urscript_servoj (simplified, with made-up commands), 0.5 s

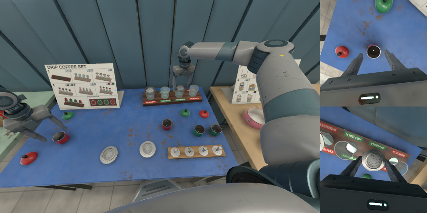R joints 97 40 -106 82 97 -79 36, 696 -297 102, 0 0 -100, 9 -100 0, 86. L joints 99 73 -109 111 89 -79 68, 510 464 80, 0 0 -100, 50 -86 0, 82. Torso joints 674. Base. Head -13 49. Camera 132 -17 596, 64 -15 -75, -22 -97 0
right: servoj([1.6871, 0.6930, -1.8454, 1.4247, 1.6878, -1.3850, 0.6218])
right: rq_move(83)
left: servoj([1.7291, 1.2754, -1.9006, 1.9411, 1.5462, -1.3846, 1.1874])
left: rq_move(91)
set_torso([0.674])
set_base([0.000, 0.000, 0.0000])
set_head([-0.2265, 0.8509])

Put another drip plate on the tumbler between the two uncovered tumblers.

right: servoj([1.6849, 0.6927, -1.8456, 1.4239, 1.6864, -1.3840, 0.6218])
right: rq_move(61)
set_base([0.000, 0.000, -0.0002])
